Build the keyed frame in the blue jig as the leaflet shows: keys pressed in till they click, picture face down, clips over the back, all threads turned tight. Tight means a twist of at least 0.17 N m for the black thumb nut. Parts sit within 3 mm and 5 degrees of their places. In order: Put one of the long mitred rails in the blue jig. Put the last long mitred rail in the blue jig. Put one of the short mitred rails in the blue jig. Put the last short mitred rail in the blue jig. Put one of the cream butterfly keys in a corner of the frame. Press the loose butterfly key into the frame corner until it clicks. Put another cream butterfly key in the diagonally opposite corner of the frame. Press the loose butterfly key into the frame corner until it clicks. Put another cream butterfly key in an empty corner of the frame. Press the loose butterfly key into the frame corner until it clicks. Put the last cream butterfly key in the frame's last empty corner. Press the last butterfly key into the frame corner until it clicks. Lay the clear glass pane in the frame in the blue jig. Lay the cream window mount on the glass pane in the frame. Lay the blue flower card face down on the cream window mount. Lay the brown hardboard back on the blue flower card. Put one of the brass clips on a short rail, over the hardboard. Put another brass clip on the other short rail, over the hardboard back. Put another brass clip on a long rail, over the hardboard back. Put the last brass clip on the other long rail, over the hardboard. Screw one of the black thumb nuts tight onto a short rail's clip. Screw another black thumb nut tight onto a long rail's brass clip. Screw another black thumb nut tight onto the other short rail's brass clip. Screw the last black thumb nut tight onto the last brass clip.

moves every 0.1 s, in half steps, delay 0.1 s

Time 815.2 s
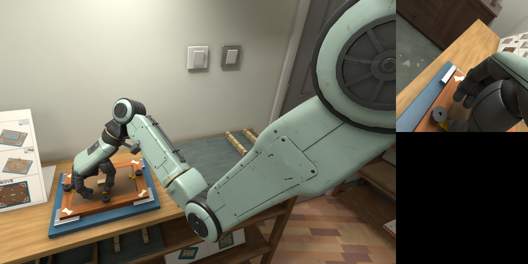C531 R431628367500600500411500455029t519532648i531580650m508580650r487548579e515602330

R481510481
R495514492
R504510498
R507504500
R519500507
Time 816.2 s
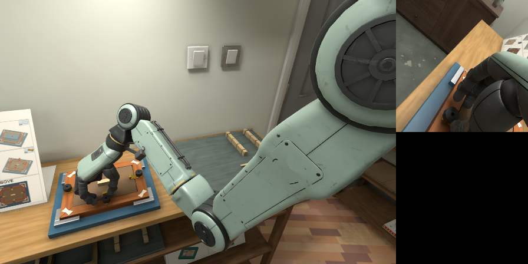C531 R437631364500600500411500455030t516530649i531580650m508580650r487548579e519605326

Rt506500501
Rt504502500
hold
Rt501503499
hold
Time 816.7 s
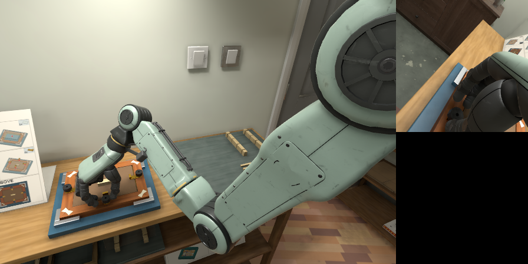C531 R437631363500600500411500455031t522530649i531580650m508580650r487548579e519605326

R498490499t499503499
R498480503
R487482525t498503499
R477490545t498501500
R484494535
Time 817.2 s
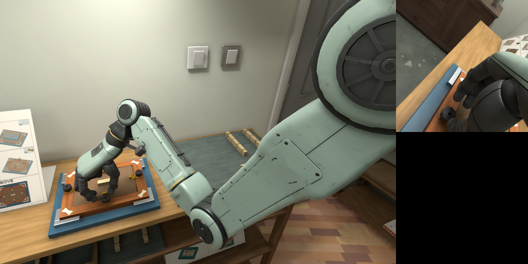C531 R435628367500600500411500455028t521533648i531580650m508580650r487548579e518603328

R494498513t499499500
hold
hold
hold
hold
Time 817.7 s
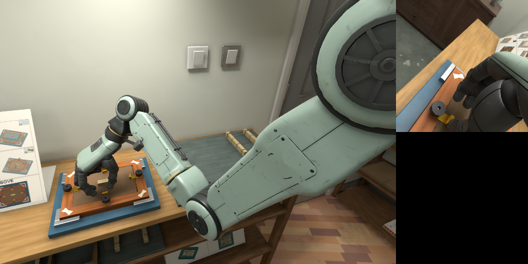C531 R434627370500600500410500455029t519532648i531580650m508580650r487548579e515602332

R507502488
R516504474
R519506469
R517506473
R509512485
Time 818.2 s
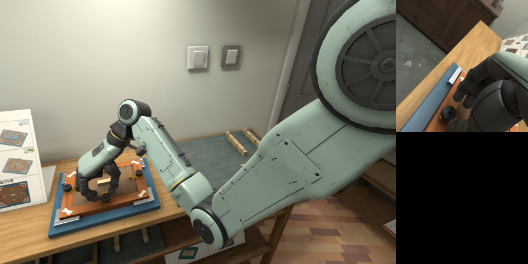C531 R437628365500600500411500455029t519532648i531580650m508580650r487548579e518604328

R500516496
R498512499
R500506500
hold
hold
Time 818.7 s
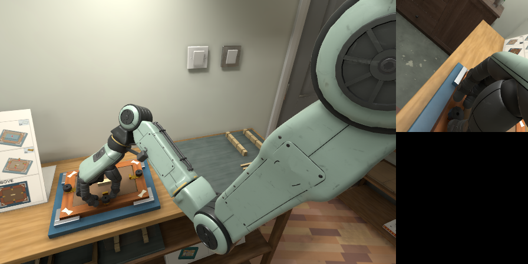C531 R438631363500600500411500455029t519531648i531580650m508580650r487548579e520605326

hold
R505502503494500513500t500499500i500497500m500497500
R510502506488500523500i500496500m500495500
R509502505491500518500i500496500
R503502502i500496500m500495500
Ri500496500m500495500
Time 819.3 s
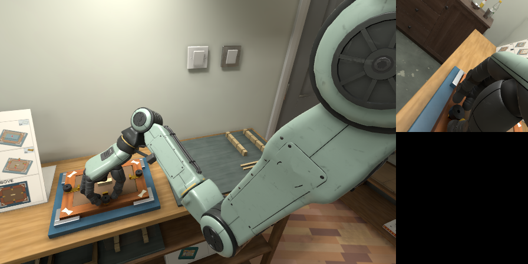C531 R439631364488599494411487456026t519530648i531576650m508575650r487548579e524606325

Ri500496500m500495500
Ri500495500m500495500
R502500501500504500500i500495500m500495500
R503500499500526500500t500503500i500499500m500499499
R501500498500552500500t501512498i499496498m500496497r500500498
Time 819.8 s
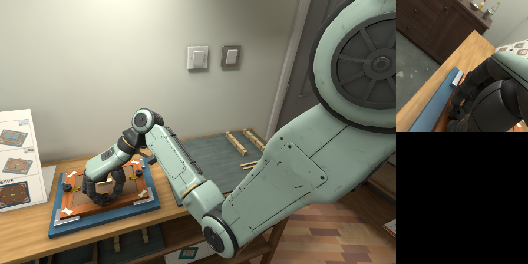C531 R438631364488599494411487457020t519530648i531570650m508569650r487548579e524606325

R503500499500564500500t502521494i498492496m500492495r500500496
R503500499502564501500t503526492i498488495m499488494
R501498498502564501500t503523492r500500496
R501498498502564501500t503524492i497487495m499486494r500500497
R499498497502564501500i497487495r500500497
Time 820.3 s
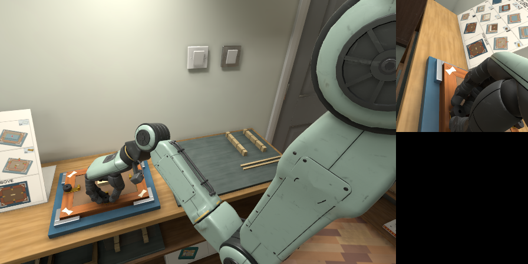C531 R439631364488599501401488510013t519537647i531569649m508569649r487548575e534610311

R498498496502562501500r500501497
R499498497502560501500r500501497
R499498497502558501500
R499498497502540501500t505524492i497487496m499486493r500501497
R498496499500516500500
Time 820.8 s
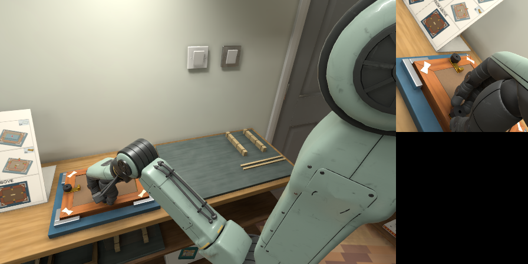C531 R439631364490599509426487566013t517536648i531568649m508569650r487549570e539611304

Rt506522493i498489496m499487494r500501498
R500498500t506525492i497488495m500486493r500502499
hold
Ri497488495
R501498498
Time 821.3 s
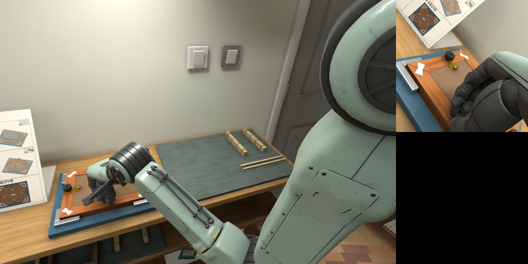C531 R438631364491599509428487568013t518536648i530568650m509569650r487552567e539611304

hold
hold
R501496498500516500500
R499496497500530500500
R498498499500534500500
R498496499502532501500t507525492m498485493
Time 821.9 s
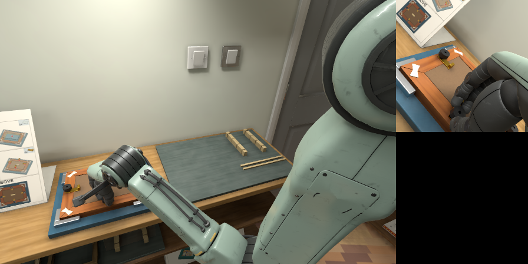C531 R438631364492599510438487577014t517536648i531568649m509569650r487552567e538611304

R499496497502522501500
hold
hold
Rt506519495i498491497m499489495
Rt502507498i499497499m500496498
Rt500499500i500501500m500501500
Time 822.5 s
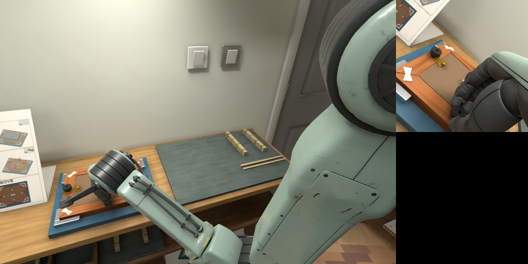C531 R438631364493599511448487584014t518536648i531568650m508568650r487552567e536611304

hold
hold
Rt500499500i500500499m500500499
Rt500497499i500502499m500502499
Rt501494500i500509500m500509499r500498503
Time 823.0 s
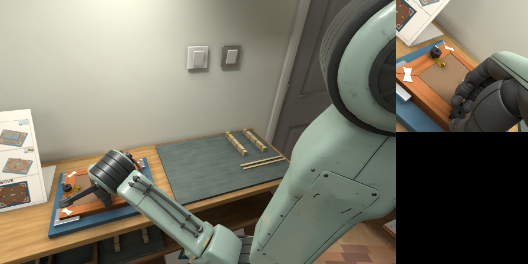C531 R438631364493599511448487584019t517533648i531571649m508571650r487552567e536611304

Rt502496500i500511500m500511499r500497507
Rt502499501i500507501m500507500r500497508
R502498501t501502501r500499507
R502490501498492499500t501503501m500499501r500500505
R500480500498482499500i500499500
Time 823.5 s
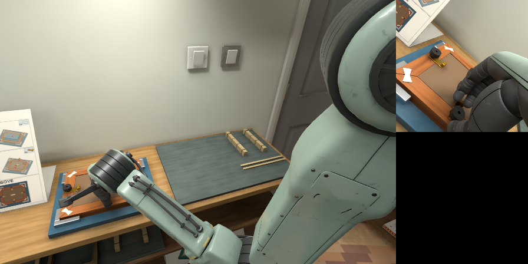C531 R438630364493599511447487584032t519530649i531581650m508581649r487549577e536611304

R502484501500462500500r500500502
R502494501500444500500
R503500502500440500500
R502500504500438500500
R501502503499438502500
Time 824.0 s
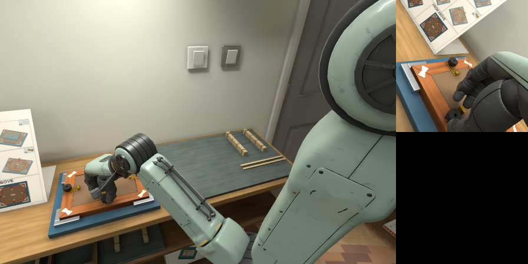C531 R439628364490599507417487554029t519532649i531580650m508580650r487549579e538611305

R501500503499436502500
R501500503500436500500
R501500503500436500500
R501500503498436499500
R501500503498436499500
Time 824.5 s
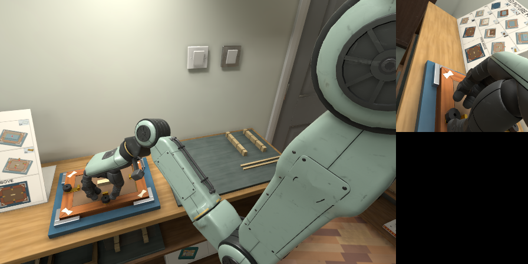C531 R439628364487599499401487490029t520532649i531580650m508580650r487549579e531609316

R499500502498436499500
R499500502498436499500
R500500500498436499500
R500502500499436497500
R499504502499446497500
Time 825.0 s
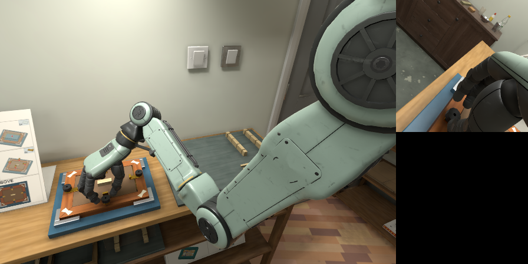C531 R439628364489599492421486440029t520532649i531580650m508580650r487549579e521604329

R499508502498460499500
R500508500498478499500
hold
hold
hold
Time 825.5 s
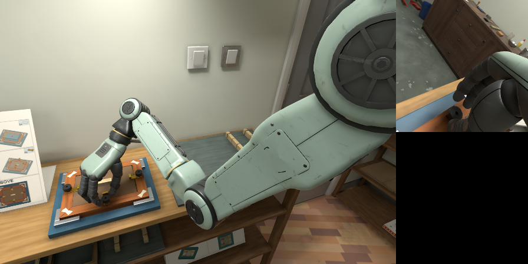C531 R439629364492599489439486422029t520532649i531580650m508580650r487549579e514599336

hold
hold
R499502502
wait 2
R500504500t500502500i500498500m500498500
R500508500t500506500i500495500m500495500
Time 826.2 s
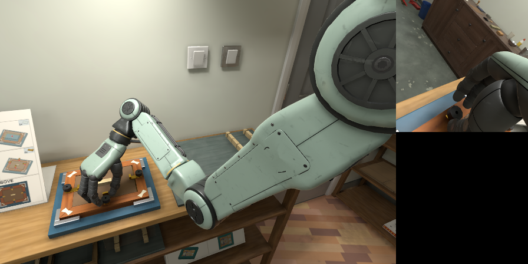C531 R438629364492599489439486422029t520532649i531580650m508580650r487549579e513599336

R502508501i500495500m500494500
R502506501t500502500i500494500m500494500
Rt500499500i500494500m500494500
R499502497i500497500m500494500
Rt500507498i499497499m500498499
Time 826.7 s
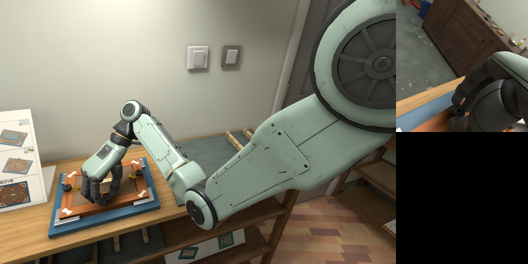C531 R439631364492599489439486422018t520536649i531573650m508573650r487549579e514600336

R500502500500504500500t502519495i498494498m500495497r500500497
R502502501500528500500t503528491i498490496m500491495
R501500498502552501500t502523493i498491497m500492496r500500496
R502500497502562501500t503523492i498489496m499490495r500500497
R501500498500564500500t506525491i498488496m499488494r500500497
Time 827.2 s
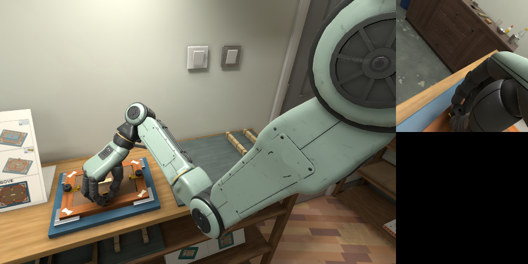C531 R439631364490599491424487436014t517539648i531572650m508572650r487549576e519603331

R498500499500564500500t508527491m499487494r500500497
R498500499502560501500t510526491r500501497
R500500500502538501500r500501497
Rt511526491r500501497
hold
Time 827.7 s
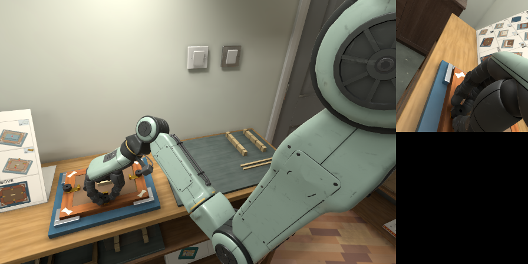C531 R439631364487599498402487483012t514540648i531570649m508572650r487550571e530609317

Rt512527491i497489496r500501498
R499500502500504500500
R499500502500522500500t513527490m499486493r499502498
R498500499500542500500
R498500499500550500500
